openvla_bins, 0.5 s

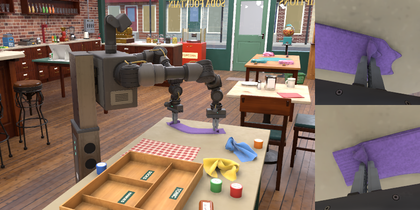R 349 142 1885, 0 96 26, -100 0 3, 4. L 111 108 2014, -1 96 26, -56 -22 80, 4. Base. Camera 657, 0 -96 -26

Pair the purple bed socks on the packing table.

130 130 128 128 128 128 44 127 129 131 128 128 128 44 128 128 128
